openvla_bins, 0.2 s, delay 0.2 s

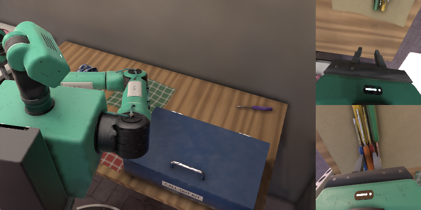R -465 47 1406, -1 71 70, 44 -63 64, 27. L -685 -146 1416, 0 72 69, -42 62 -66, 40. Base. Camera 1041, 1 -72 -69

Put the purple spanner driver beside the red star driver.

128 126 126 128 128 128 63 128 128 128 128 128 128 92 128 128 128
